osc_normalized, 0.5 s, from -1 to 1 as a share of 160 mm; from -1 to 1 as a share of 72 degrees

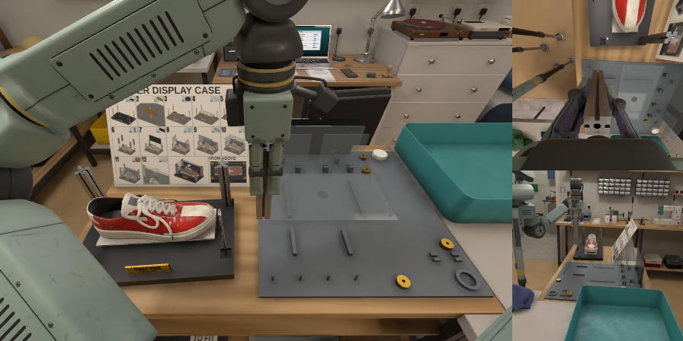R 464 -182 281, 0 -1 -100, 90 -44 0, 23. Base. Head -29 41. Camera 230 -40 535, 66 -36 -66, -48 -88 0

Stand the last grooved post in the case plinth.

[0.333, 0.420, 0.093, -0.001, 0.001, 0.019, 0.81, 0.000, 0.000, 0.000, 0.000, 0.000]
